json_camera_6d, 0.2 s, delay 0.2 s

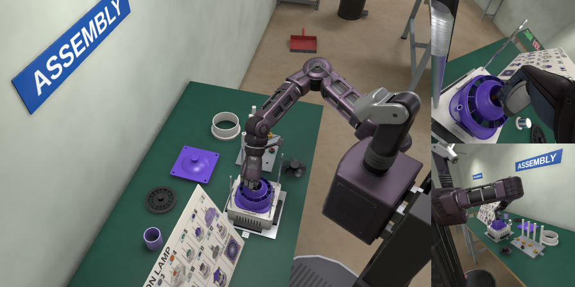R 129 140 1184, 3 67 74, -20 73 -65, 0, tips 18 37 68, 15 37 103, 5 37 63, -9 34 56, -19 33 50. Base. Camera 1124, -3 -67 -74
{"arm": {"position": [0.129, 0.140, 1.184], "rotation": [0.979, 0.131, -0.159, -0.203, 0.734, -0.648], "gripper": 0.000, "thumb": [0.018, 0.037, 0.068], "index": [0.015, 0.037, 0.103], "middle": [0.005, 0.037, 0.063], "ring": [-0.009, 0.034, 0.056], "little": [-0.019, 0.033, 0.050]}, "base": [0.000, 0.000, 0.000]}

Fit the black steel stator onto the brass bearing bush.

{"arm": {"position": [0.129, 0.125, 1.169], "rotation": [0.979, 0.130, -0.159, -0.202, 0.731, -0.651], "gripper": 0.000, "thumb": [0.018, 0.037, 0.068], "index": [0.014, 0.041, 0.105], "middle": [0.005, 0.037, 0.062], "ring": [-0.009, 0.034, 0.056], "little": [-0.019, 0.033, 0.050]}, "base": [0.000, 0.000, 0.000]}
